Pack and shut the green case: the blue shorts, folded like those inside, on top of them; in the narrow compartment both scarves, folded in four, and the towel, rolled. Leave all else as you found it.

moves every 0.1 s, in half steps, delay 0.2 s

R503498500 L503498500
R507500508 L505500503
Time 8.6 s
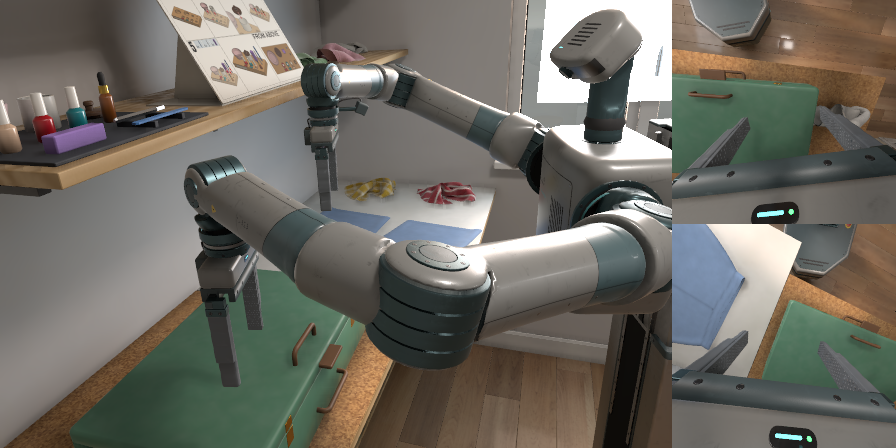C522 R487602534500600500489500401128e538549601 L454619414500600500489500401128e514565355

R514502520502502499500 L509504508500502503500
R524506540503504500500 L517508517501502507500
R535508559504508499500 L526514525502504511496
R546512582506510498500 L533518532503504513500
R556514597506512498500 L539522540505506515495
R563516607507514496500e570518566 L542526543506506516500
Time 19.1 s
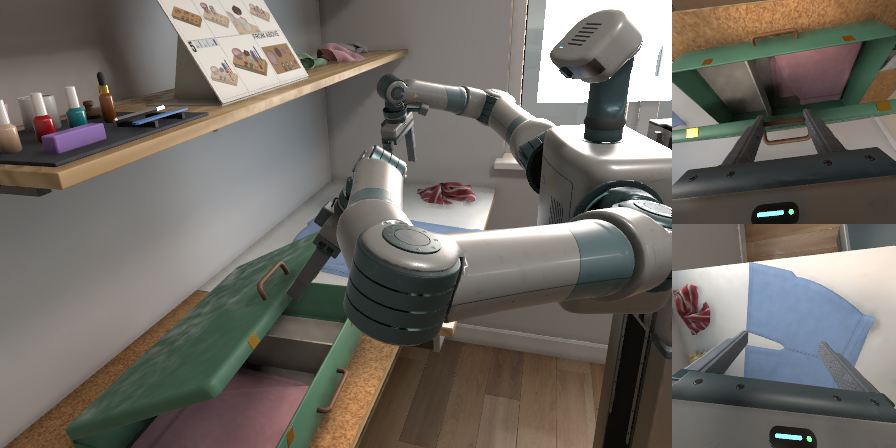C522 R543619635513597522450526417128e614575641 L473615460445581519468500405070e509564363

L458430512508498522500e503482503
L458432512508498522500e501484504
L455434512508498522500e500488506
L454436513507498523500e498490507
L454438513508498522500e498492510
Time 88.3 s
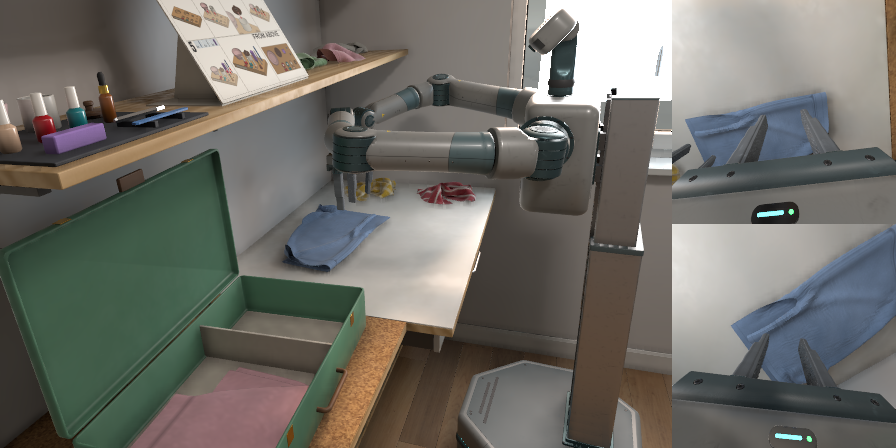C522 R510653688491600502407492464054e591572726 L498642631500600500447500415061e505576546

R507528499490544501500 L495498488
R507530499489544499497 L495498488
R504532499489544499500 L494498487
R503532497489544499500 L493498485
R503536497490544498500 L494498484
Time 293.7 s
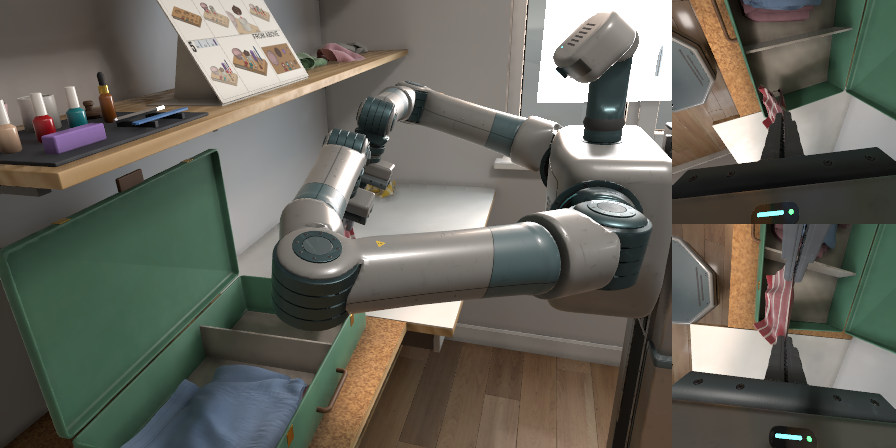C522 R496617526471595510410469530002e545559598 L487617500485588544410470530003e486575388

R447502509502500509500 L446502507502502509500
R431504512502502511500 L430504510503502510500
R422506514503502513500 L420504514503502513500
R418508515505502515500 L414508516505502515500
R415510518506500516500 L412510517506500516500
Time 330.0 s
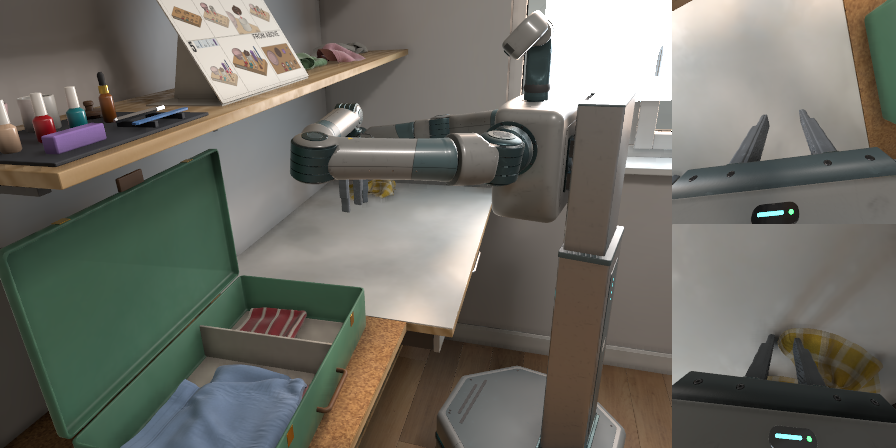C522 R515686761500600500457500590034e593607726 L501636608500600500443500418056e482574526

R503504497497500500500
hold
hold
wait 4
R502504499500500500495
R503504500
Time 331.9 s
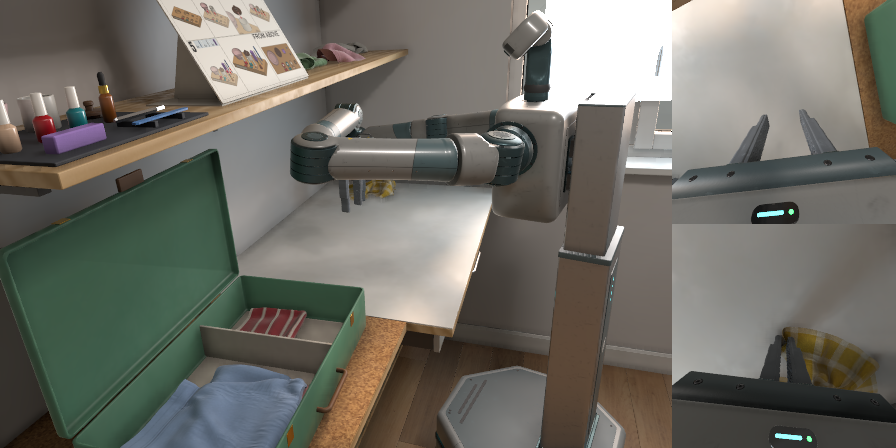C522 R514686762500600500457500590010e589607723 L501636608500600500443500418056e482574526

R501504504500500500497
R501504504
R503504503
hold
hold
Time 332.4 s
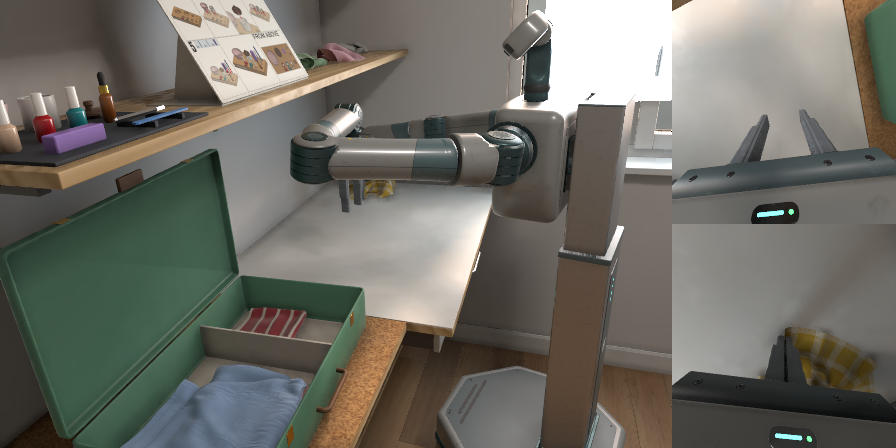C522 R513686764500600500457500590002e587606722 L501636608500600500443500418056e482574526

hold
R504506499
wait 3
R506502495
R507496489
R510488481
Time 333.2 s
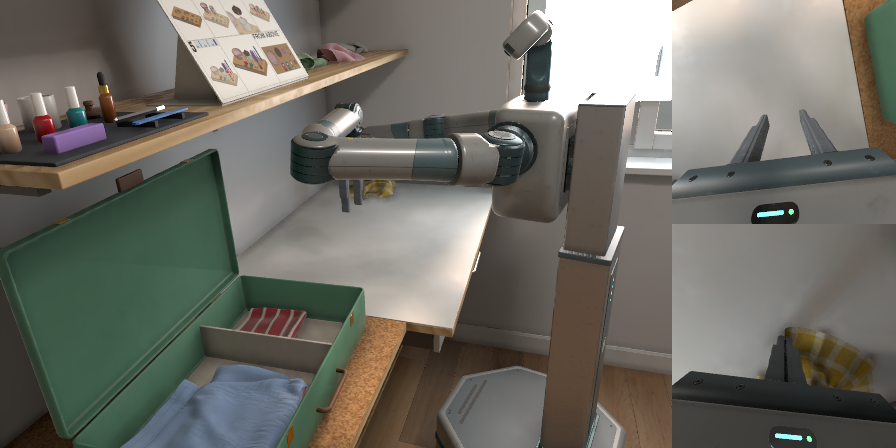C522 R513686764500600500457500590002e586606721 L501636608500600500443500418056e482574526

R512478471
R514470467
R513466466
R509472471
R507478478497500500500
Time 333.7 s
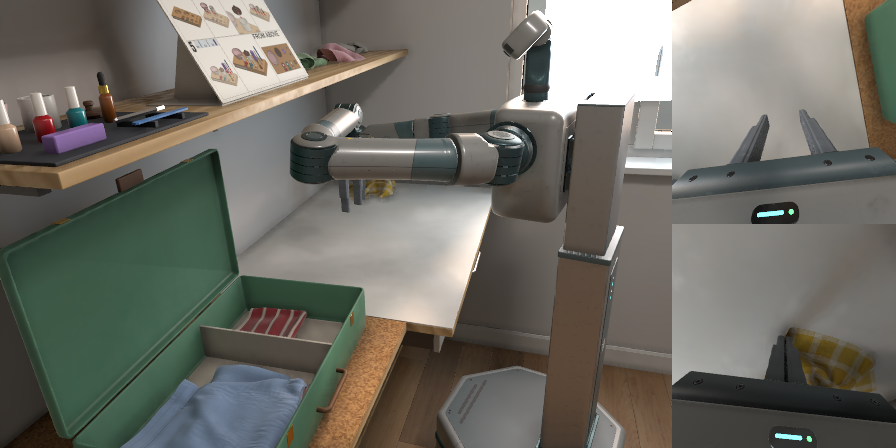C522 R514683760500600501457499590002e592606726 L501636608500600500443500418056e482574526

R505486485
hold
hold
R503496497
hold
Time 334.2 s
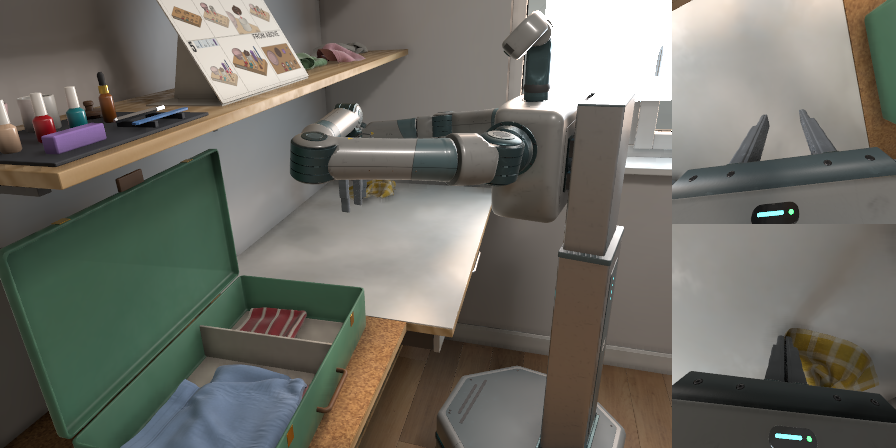C522 R515680756500600499457501590002e596605728 L501636608500600500443500418056e482574526

hold
R499498490501502502500
R494498481501508502500 L502498496
R486498465500514500500 L502498493
R481498453500520500500 L501500492502500499500
R472498437500526500500 L502500490
R470500428500530500500 L501500489503500497500
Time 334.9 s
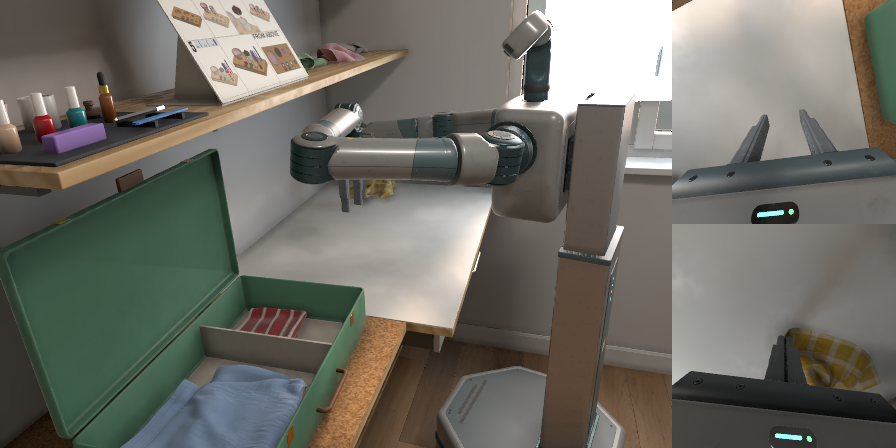C522 R514680754500600500460500592002e596605729 L501636608500600500443500418056e482574525

R468500420500532500500 L501500489
R471500417500534500500 L501500489
R471498414500534500500 L502500487502500499500
R473498413500534500500 L502500487
R474498411500534500500 L502500487504500499500
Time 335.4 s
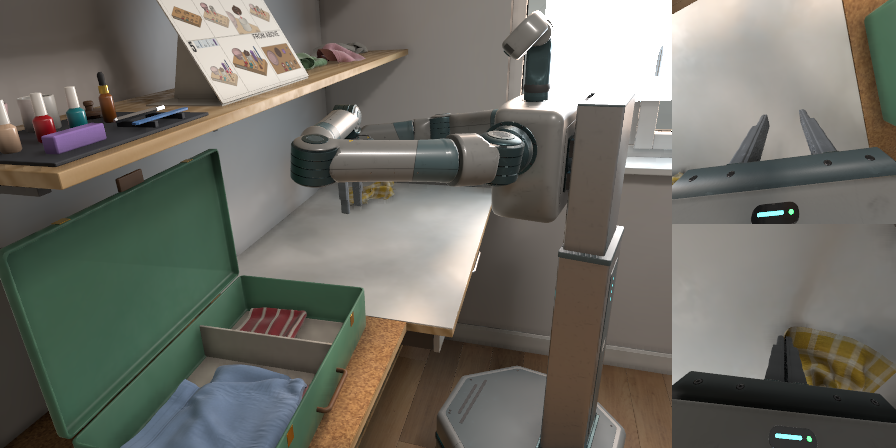C522 R508680741500600500478500598002e593606726 L501636606501600502443502418056e482575522

R476498410500534500500 L501500489
R476498407 L501500489
R477498406 L502500490502500499500
R478498403500502500500 L502500490503500497500
R478498398 L502500490
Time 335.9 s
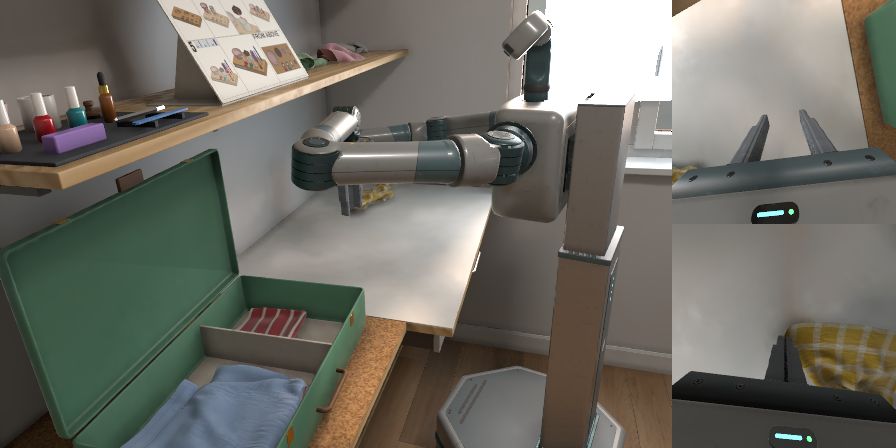C522 R503680723500600500501500600002e588608722 L501636604502600503443504418056e483576519

R478498395500496500500 L502500487
R480498393498494501500 L502500487502500499500
R481498395498494501500 L504500489502500499500
R482498397498494501500 L502498490503500497500
R484498398500494500500 L502498490
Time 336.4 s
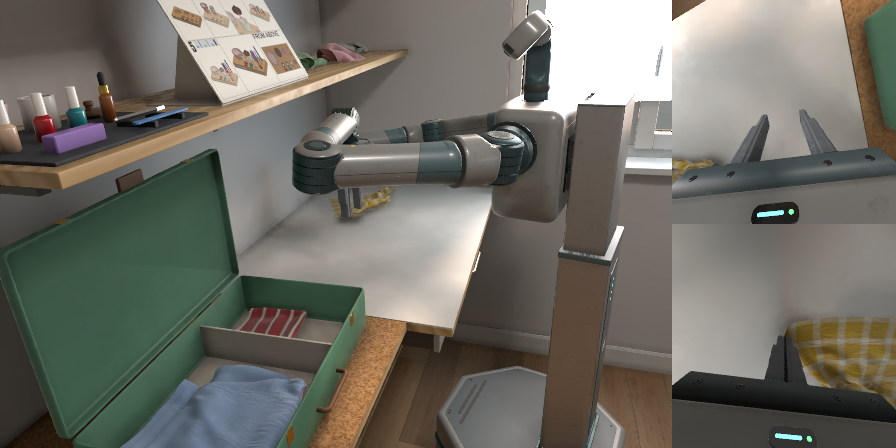C522 R498680703500600501500499600002e582610716 L501637602503600505443506418056e483576515

R485498402 L501498489502500499497
R489498410500494500500 L502500490502500499497
R489498417500492500500 L502500490
R495498423498484501500 L502500490502498499500
R498498428498476501500 L502500490503498497500
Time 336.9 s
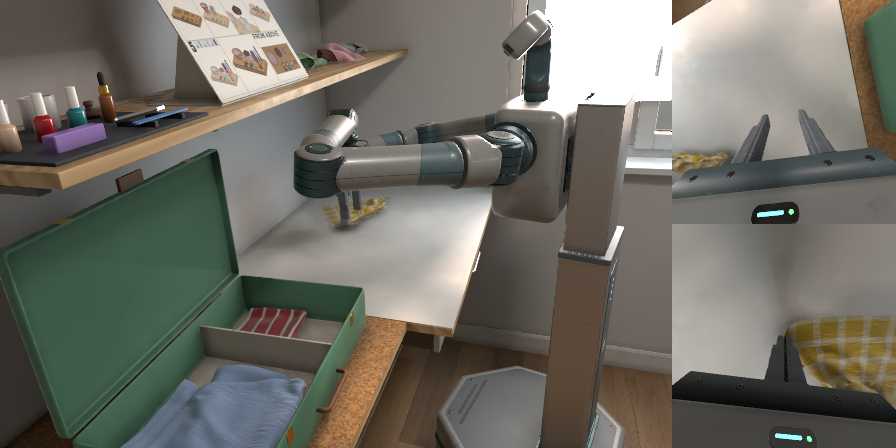C522 R494680684500600501496499600002e576611709 L501637599504600506443508418053e484577512

R504498428500470500500 L502500490
R510498428500466500500 L502500490
R515498429500466500500 L502500490503500500500
R521498432500464500500 L502500490503500500500
R523498435499464498500 L504498489
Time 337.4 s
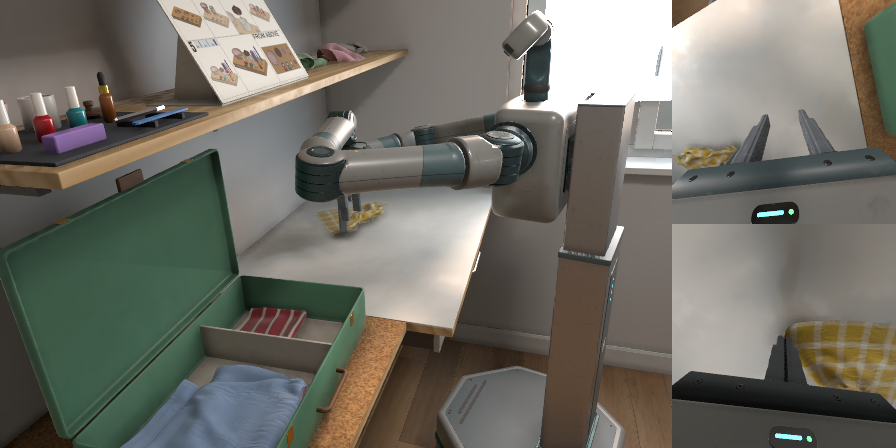C522 R494680669500600501481499598002e572611704 L501637597506600508444510418053e485578509

R527498440499466498500 L504498489502500499500
R528498444499466498500 L504498489503500497500
R531498450500466500500 L501500489
R532498457500464500500e502512496 L501500489
R531498463500464500500 L502500490502500499500
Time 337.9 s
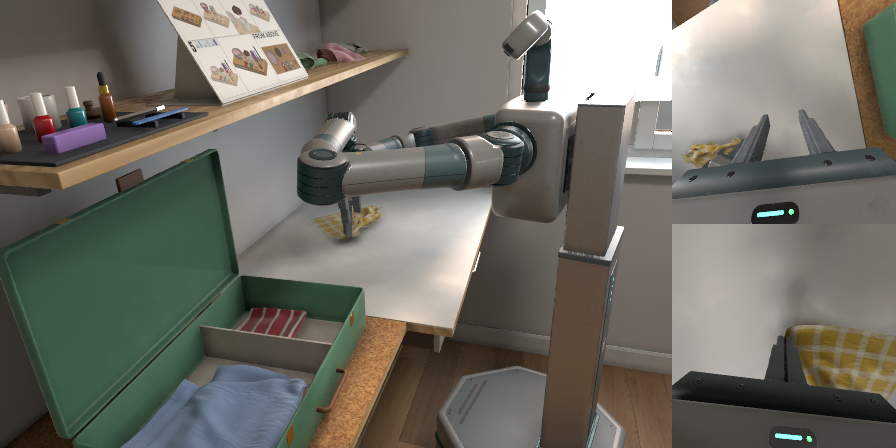C522 R498680656500600500458500591002e570612701 L501638595506599510444512418053e486579505

R532498473497466500500 L502500490502500499500
R531496478497466500500 L502500490503500497500
R531498484499466498500 L502500490
R531498487500466500500 L502498490
R531498487500466500500 L502498490502500499500
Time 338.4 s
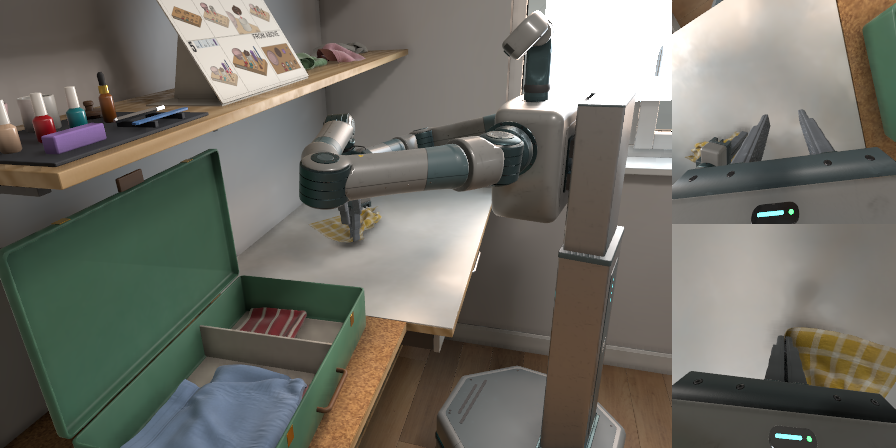C522 R504680649500600500438500579002e571613702 L500638593508599511444514418053e488580502

R531498490500466500500 L502498490502500499500
R532498488500464500500 L502500490
R533498490500464500500 L504500489504500499500
R533498490500464500500 L502500487
R533498490500466500500 L502500487
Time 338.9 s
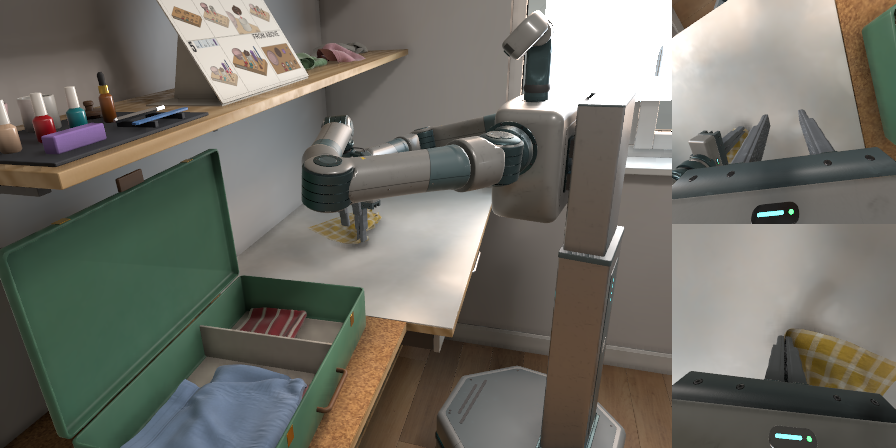C522 R509680646500600500421500562002e572613704 L500638591509599513445515418053e489580499

R535498491500466500500 L502498490502500499500
R536498493500466500500 L502500490502500499500
R538498492499466498500 L502500490
R538498492499466498500 L502500490503500497500
R540498492499466498500 L502498490
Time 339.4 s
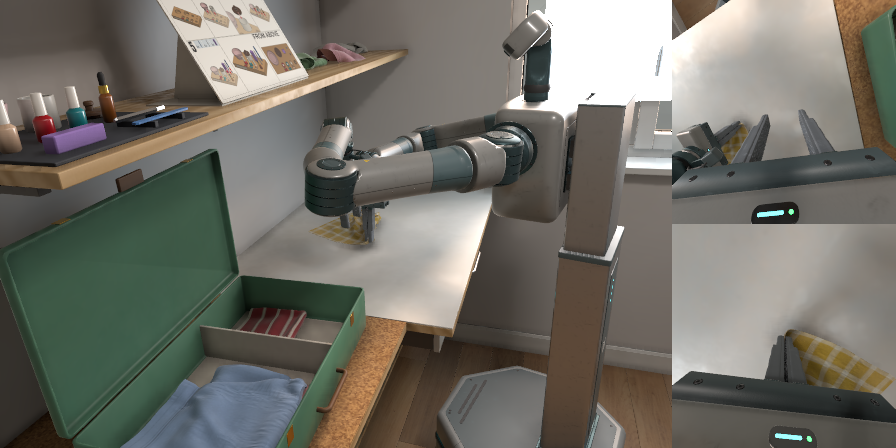C522 R515680644499600500409499542002e574613706 L500639589510598515445517419053e491581495

R542498493500464500500 L502498490
R544498493500464500500 L502500490502500499500
R546498495500464500500 L502500490502500499497
R548498501500466500500 L504500489
R551498507500466500500 L502500487502500499500
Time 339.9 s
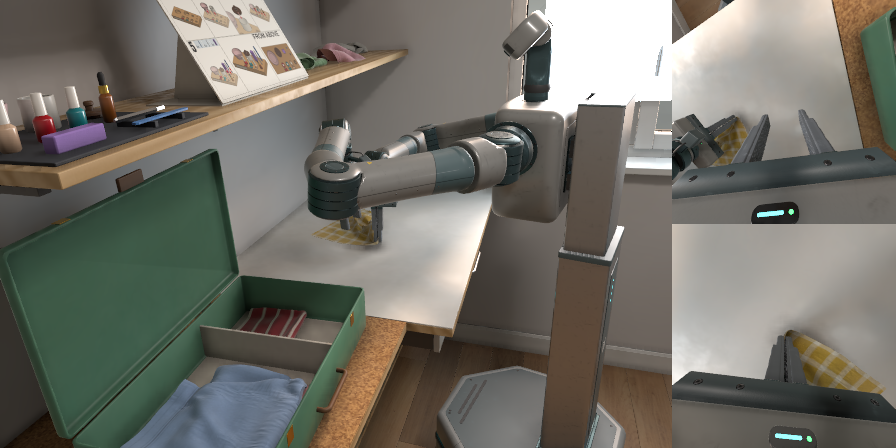C522 R523680643499600500402500519002e576612709 L500639587511598516445520419053e492582492

R554498514500466500500 L502500487502500499500
R559498520499466498500 L501500489503500497500
R563498528499466498500 L502498490
R566500531499466498500 L502498490
R568500536500466500500 L502498490503500500500
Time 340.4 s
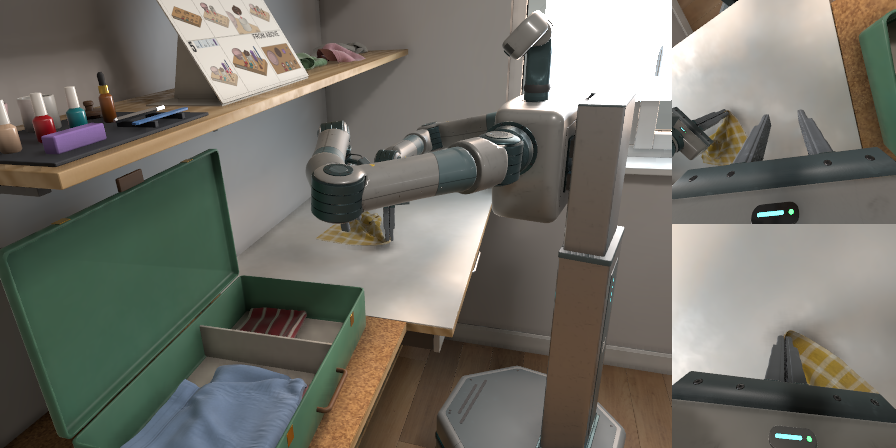C522 R532680644499600500400499495002e581611715 L500639584512598517445521419050e494582488

R569498538502466499500 L502500490
R567498538502468499500 L502500490504500499500
R562498536502470499500 L502498493
R550498531500476500500 L502498493
R539498524499482498500
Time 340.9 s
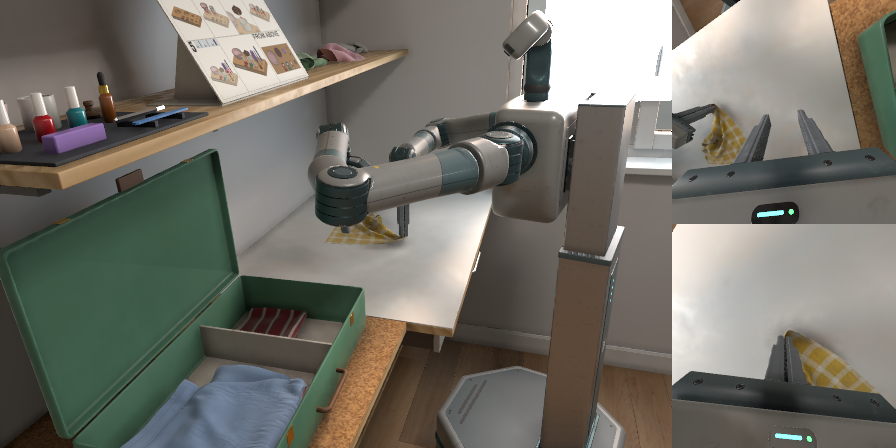C522 R545680651499600500404499473002e591610723 L500640582513597519445523420050e496583485

R524498516
hold
R507498502500498500500
hold
hold
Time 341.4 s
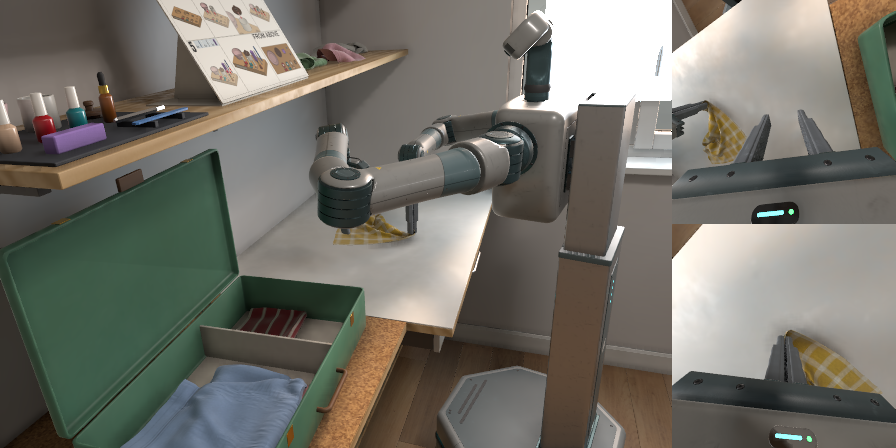C522 R552680656500600499408500462002e597609728 L500640582513597520445524420050e497583484

hold
L503498500
R501500502
hold
L504498502
hold
R503498500
hold
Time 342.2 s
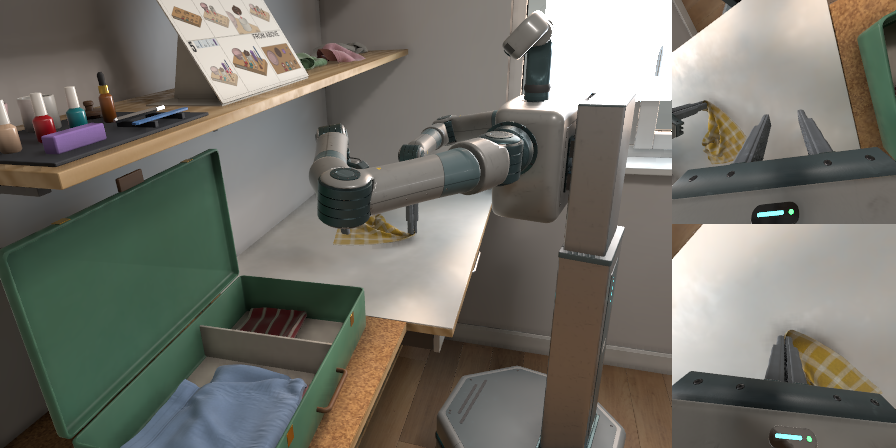C522 R552680656500600499408500461002e597609728 L500640581513597520445524420050e497583484

hold
L500504513
L499508530498504501503
L494516555497508505500
L493524577497512508500e453498590
L490530598496514511500
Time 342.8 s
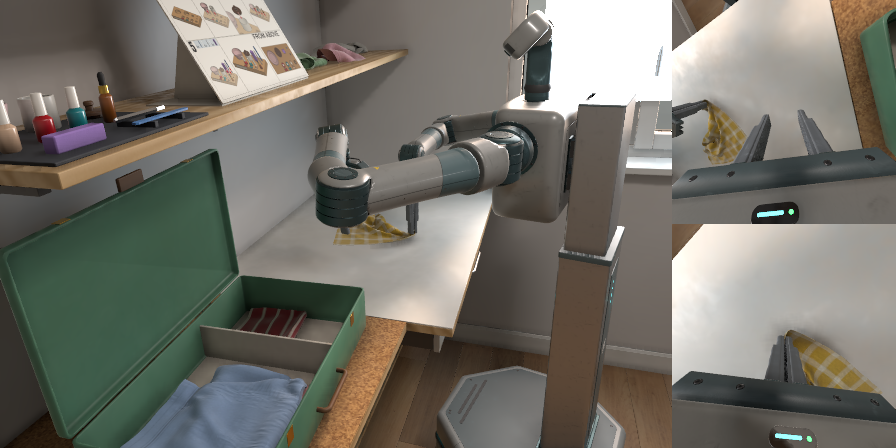C522 R552680656500600499408500461002e597609728 L500641584513597520445524420053e496583485

L488536613496516511500
L488538621496518514500
L489540625496520514503
L487540627496520514500
L486540628496520514500
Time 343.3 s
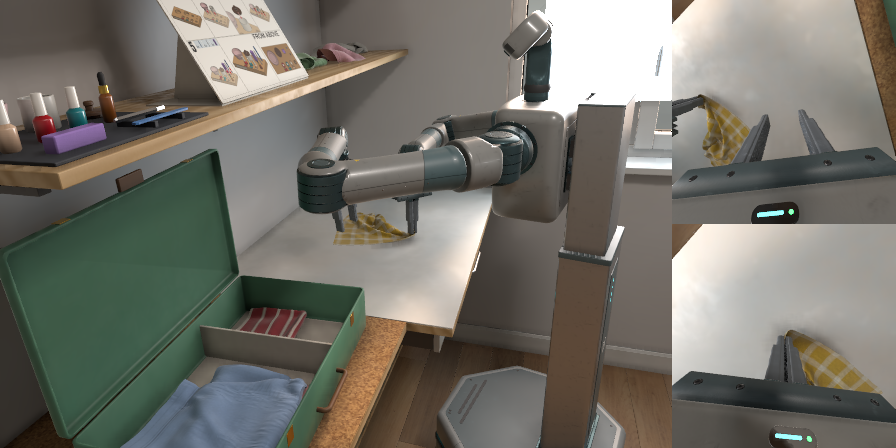C522 R552680656500600499408500461002e597609728 L497647604509598515435517426056e486584506

L486540628496520514500e479510642
L486540628496520514500
L486538628496520514500
L487538627496520514504
L488536618498518513500
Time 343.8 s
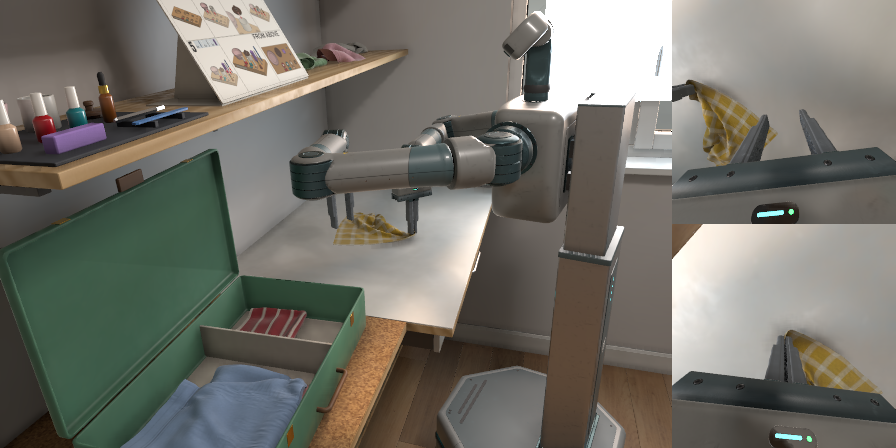C522 R552680656500600499408500461002e597609728 L493656629502599511424509435056e480586535

L489532604499516511500
L492526583499512511500
L492520562499510508500
L496510538
hold
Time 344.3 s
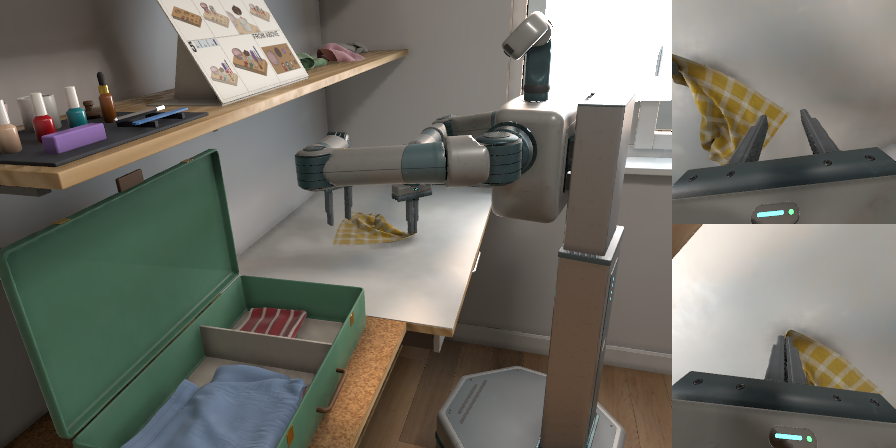C522 R552680656500600499408500461002e597609728 L491663650496600508417501444060e481589559

hold
hold
hold
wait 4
L500508500499498498496
L500518503497496497492
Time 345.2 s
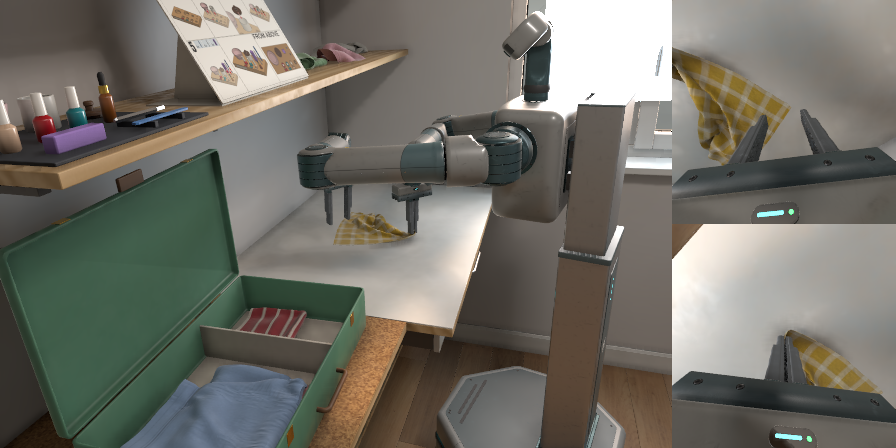C522 R552680656500600499408500461002e597609728 L490664654495599509416500446060e482590564

L498534507495494497492
L496546511493494495492
L495556512490492495492e513530539
L498558513489492493492e514528541
L496550511490492495493
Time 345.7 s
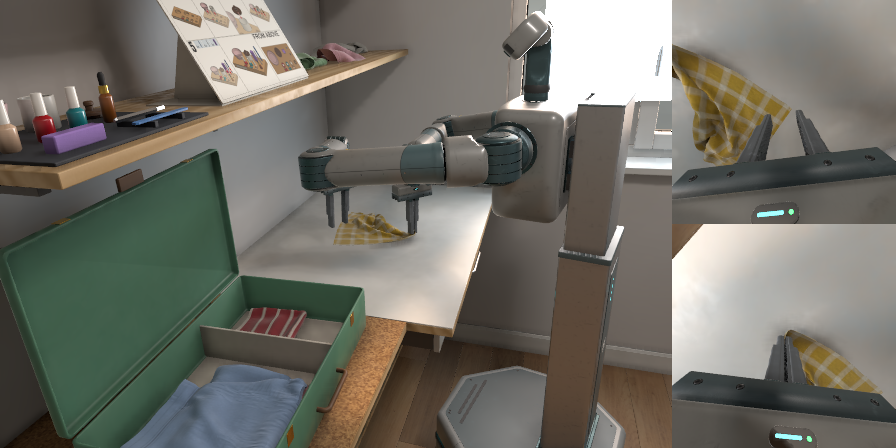C522 R552680656500600499408500461002e597609728 L489668655496600506417500444044e483593566

L499538508
L500522506497496497500
L501510502
hold
hold
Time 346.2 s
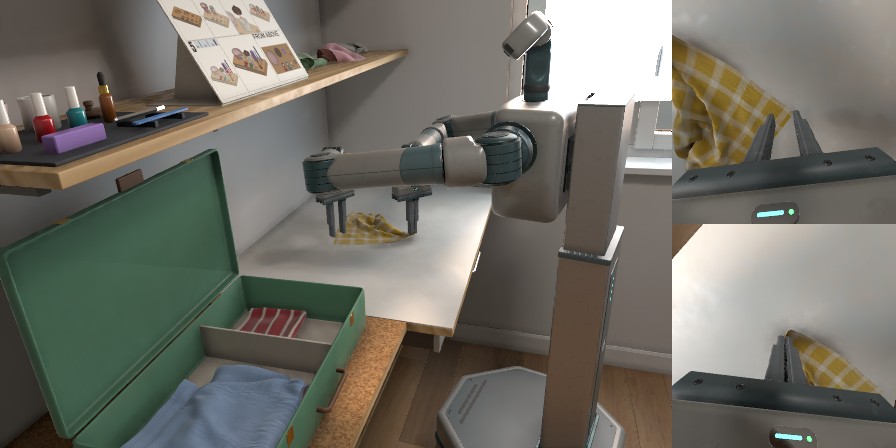C522 R552680656500600499408500461002e597609728 L489678657500600500420500440033e485597573

hold
L502502499
L502506499
L502514499
L502520499
L503524500498500501500
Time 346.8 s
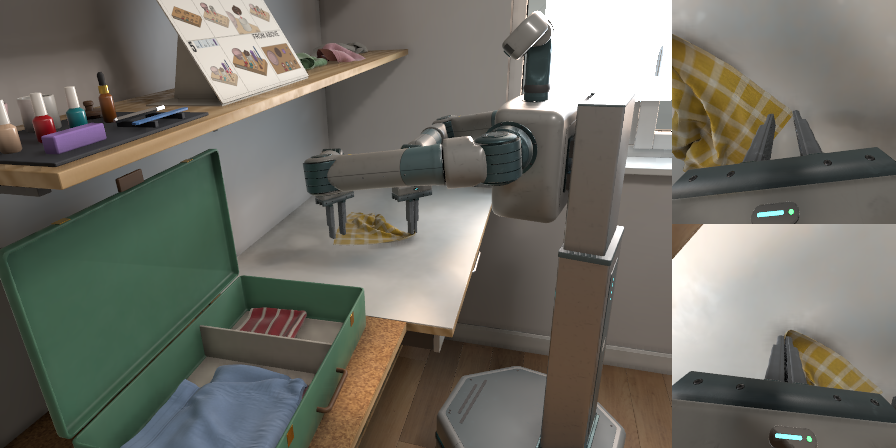C522 R552680656500600499408500461002e597609728 L488679657500600500420501440033e485598573

L503524500
L501520502
L500516500
hold
hold
